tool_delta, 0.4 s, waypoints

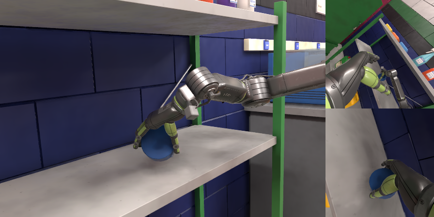R -19 231 776, -4 93 35, -99 -9 13, 95, tips 16 0 126, 21 115 119, 1 106 126, -15 105 121, -28 113 96. L 325 12 449, -46 -6 89, 89 -3 46, 96, tips 15 12 123, 21 -106 124, 4 -106 125, -13 -107 122, -28 -104 102. Camera 1151, -1 15 99, 100 5 0

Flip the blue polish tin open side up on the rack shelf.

R514512503499467489485t496525501i500500501m501489502r503484501l501500500 L500500500500500500500
